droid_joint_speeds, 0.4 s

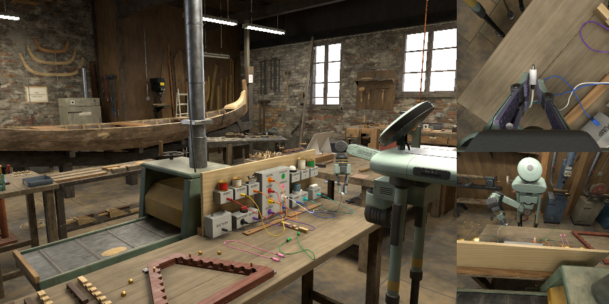R joints 96 112 -69 106 131 -108 -109, 529 -213 164, -15 19 -97, 77 64 0, 13. Torso joints 581. Base. Camera -389 1554 698, 71 -69 -16, -70 -72 -2

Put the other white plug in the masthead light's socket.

[-0.19, -0.02, -0.07, -0.40, -0.11, 0.20, 1.28, 0.93, 0.004, 0.000, 0.000, 0.000]
